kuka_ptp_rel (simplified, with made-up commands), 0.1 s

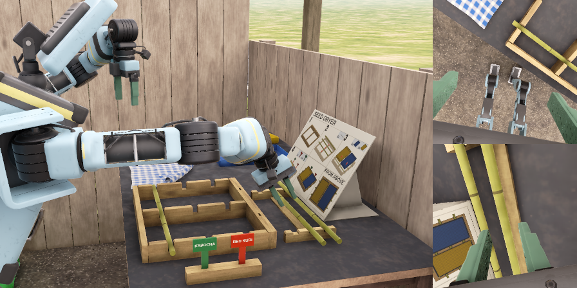R joints 124 31 -110 63 -104 61 -29, 734 -314 76, 44 -19 -88, -82 31 -48, 34. L joints 135 25 -66 101 -68 116 -95, 421 98 343, 0 0 -100, 0 -100 0, 110. Torso joints 379. Base. Camera -145 -1212 600, 55 79 -28, 82 -57 1

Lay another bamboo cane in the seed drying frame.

R: PTP_REL {A1 -0.86, A2 -0.70, A3 0.10, A4 -1.67, A5 0.10, A6 -0.68, A7 -0.71}
L: PTP_REL {A1 -0.02, A2 0.00, A3 -0.01, A4 -0.04, A5 -0.03, A6 0.00, A7 -0.05}
